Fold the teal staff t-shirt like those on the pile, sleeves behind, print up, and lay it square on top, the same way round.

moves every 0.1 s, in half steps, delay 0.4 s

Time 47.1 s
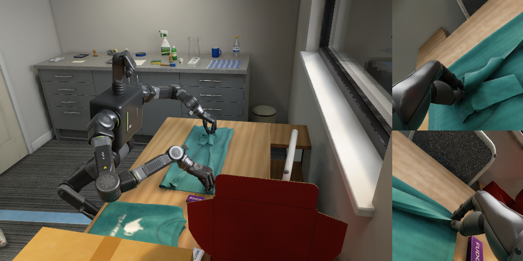C527 R505711534521598495595478477000t515539624i522552626m508552626r487550622l472552609e406681497 L511708662507600499403507523000t516461625i522447626m505451625r487450622l472448610e454669742

R484498503503500516500t500496500i500505500l501505499 L488496503503500505500t500505500i500497500m500493500r500494500l501494499
R485498505503500512500i500501500 L487496501t500500501m500497501r500496500
R482500504502500510500t500501500 L487496501501500502500
R482498504501500506500 L487498501501500502500
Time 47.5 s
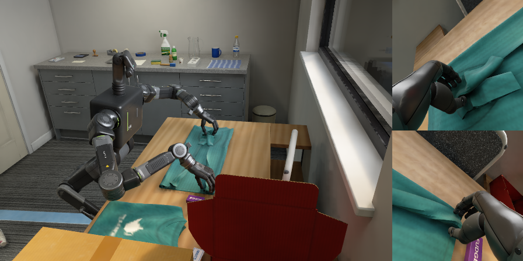C527 R502711535508600498597492477041t515518624i521574625m504575625r488575622l472574610e409679498 L510708662503600499403503523039t515481624i521425625m504429624r488429622l471427610e454669742

R478496504 L486498502
R476496505501500502500 L486498504
R472498506 L485496505
R470498507 L485494505
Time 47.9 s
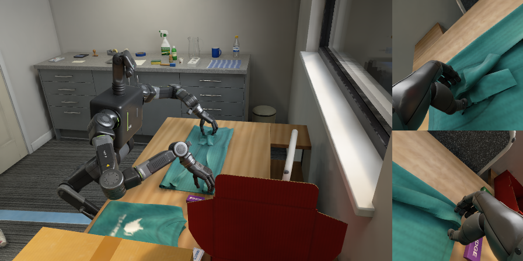C527 R499712536501600500597499477041t515519624i521574625m504575625r488575622l472577609e410678498 L507708663501600500403501523041t515481625i521426625m504425625r487425622l472423609e453668742

R468496508 L482494504
R468494506 L485494505
R470494507 L486492502
R470494507 L486490502
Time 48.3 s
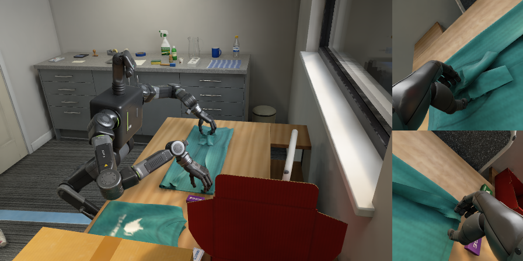C527 R494711537500600500597500477041t515519624i521574625m504575625r488575622l472577609e407677496 L505708664501600500403501523041t515481625i521426625m504425625r487425622l472423609e452667743

R472490506 L487486501e498486505
R474484505 L489482501
R476472505 L491474500
R478464504 L488466499
